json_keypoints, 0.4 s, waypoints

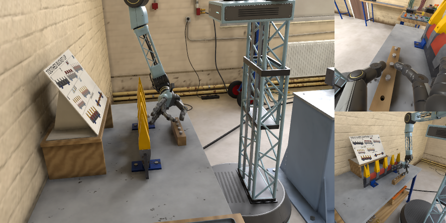R 370 155 81, -25 87 -42, 95 31 7, 20, tips 0 -23 176, 30 124 157, 0 21 178, -30 125 157. Camera 425 1503 660, -1 -93 -37, -100 2 -4
{"arm": {"points": [400.5, 50.5, 131.5, 350.9, 148.5, 79.2, 389.0, 161.1, 82.1], "thumb": [0.0, -22.7, 175.7], "index": [30.3, 124.5, 156.8], "middle": [0.0, 20.9, 178.4], "ring": [-30.3, 124.9, 156.8]}}

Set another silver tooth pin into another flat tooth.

{"arm": {"points": [414.1, 40.9, 118.5, 360.2, 140.6, 74.0, 398.9, 152.6, 72.6], "thumb": [0.0, -23.1, 175.8], "index": [30.3, 124.2, 157.1], "middle": [0.0, 21.6, 178.5], "ring": [-30.3, 124.9, 157.1]}}
